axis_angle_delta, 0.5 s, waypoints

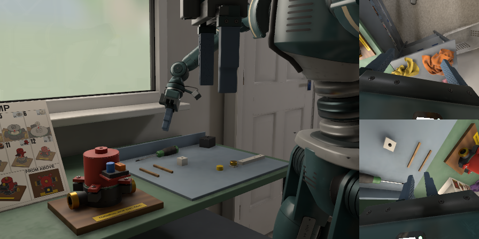R 345 -482 155, 28 32 -90, 16 91 37, 25. L 345 282 365, 0 0 -100, 0 100 0, 110. Base. Camera 451 739 393, -12 -98 -17, -99 13 0

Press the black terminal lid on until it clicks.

right position: -10.7 -16.7 -3.4; rotation: -0.47 0.42 -0.78 21.0
base: 0.0 0.0 0.0
